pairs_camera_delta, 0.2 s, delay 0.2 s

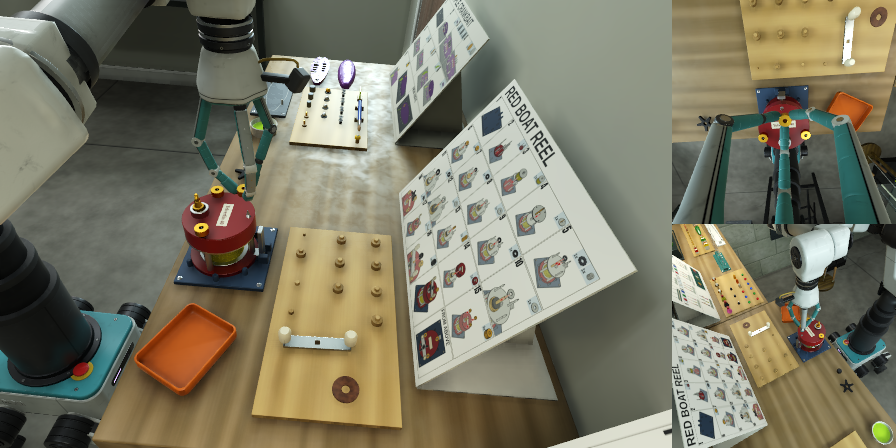R -134 -54 596, -6 73 68, -60 51 -61, 15, tips 0 -13 199, 13 7 199, -12 8 199. Base. Camera 530, 6 -73 -68

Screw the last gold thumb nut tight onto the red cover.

position x=-1 y=+8 z=+10 rotation rx=+0.0 ry=+0.1 rz=+0.1 grip=-15 thumb thumb_x=+0 thumb_y=+4 thumb_z=-1 index index_x=-8 index_y=-5 index_z=-3 middle middle_x=+7 middle_y=-3 middle_z=-2 | base forward=+0 left=+0 turn_left=+0.0
